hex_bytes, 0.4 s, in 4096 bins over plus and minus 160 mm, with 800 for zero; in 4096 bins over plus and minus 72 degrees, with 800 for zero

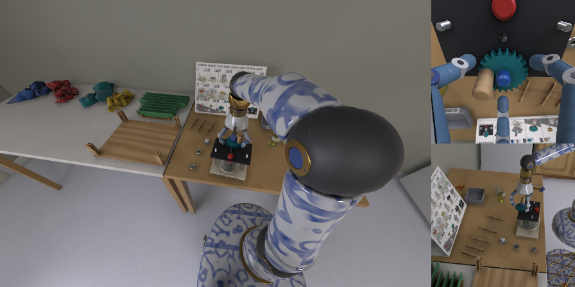R 80 470 411, 1 100 2, -73 -1 69, 76, tips 0 -47 146, 40 23 146, -39 22 146. Base. Camera 624, 0 77 63, 100 0 0

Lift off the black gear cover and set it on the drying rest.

7FF7FC8758008008006F08008198067E17F98058157F6807800800800
